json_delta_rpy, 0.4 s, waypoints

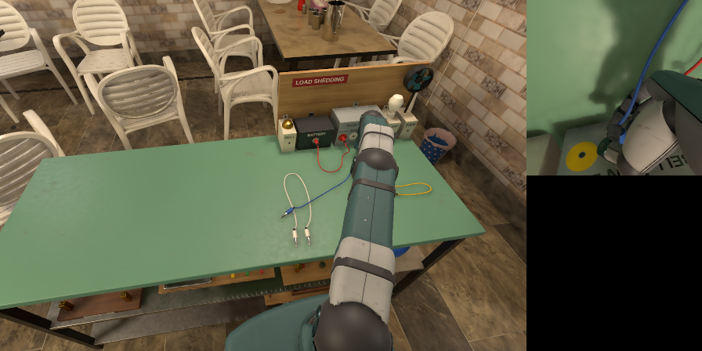R 717 -497 42, 55 -73 -40, -1 47 -88, 0, tips 20 39 103, 20 51 105, 7 44 69. Base. Head -15 49. Camera 13 151 769, 64 -17 -75, -26 -97 0

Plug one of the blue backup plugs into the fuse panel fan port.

{"arm": {"position": {"x": 6.5, "y": 4.3, "z": 4.0}, "rotation": {"roll": -0.4, "pitch": -0.3, "yaw": 0.1}, "thumb": {"thumb_x": 0.8, "thumb_y": 14.4, "thumb_z": -8.3}, "index": {"index_x": 2.2, "index_y": -14.3, "index_z": -8.4}, "middle": {"middle_x": 0.0, "middle_y": 0.0, "middle_z": -5.3}}, "base": {"forward": 0.1, "left": 0.0, "turn_left": 0.0}}
